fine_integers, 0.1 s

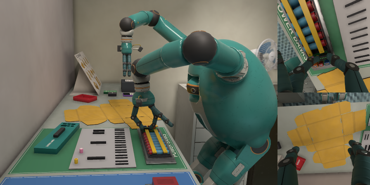R 465 -130 211, 0 0 -100, 0 100 0, 126, tips 0 -75 146, 12 74 147, -12 74 147. L 404 222 40, -11 2 -99, 92 -38 -11, 59, tips 0 15 145, 12 -105 127, -12 -17 148. Base. Camera 538 1155 386, -11 -97 -22, -99 10 3
46507,-13001,21067,-5,31401,1,12610,0,-7488,14559,1152,7363,14674,-1152,7363,14674,40405,22182,3989,-25423,-17024,1209,5921,0,1539,14458,1151,-10505,12685,-1152,-1679,14850,0,0,0

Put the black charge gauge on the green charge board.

46531,-12996,21047,-9,31406,-2,12610,0,-7487,14560,1152,7360,14675,-1151,7360,14675,40393,22222,3806,-25411,-17021,1216,4419,0,1567,14360,1151,-10576,12613,-1151,-1345,14694,9,20,1
